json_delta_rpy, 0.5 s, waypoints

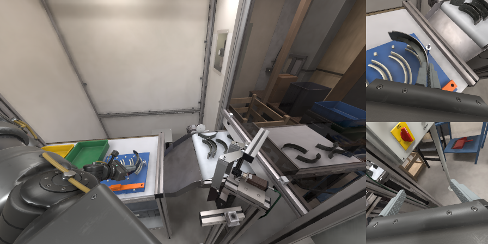R 291 -393 70, 86 1 -50, -14 -96 -25, 110. L 302 519 80, 74 -5 -67, -6 -100 0, 5. Base. Head 34 36. Camera 122 50 695, 67 46 -58, 56 -83 0

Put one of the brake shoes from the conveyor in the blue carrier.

{"right": {"position": {"x": 0.0, "y": -1.0, "z": -0.6}, "rotation": {"roll": -0.4, "pitch": 0.6, "yaw": -0.5}}, "left": {"position": {"x": 0.1, "y": -0.3, "z": -30.8}, "rotation": {"roll": 0.2, "pitch": -0.1, "yaw": 0.3}, "grip": 0.27}, "head": {"pan": -0.2, "tilt": 0.0}}
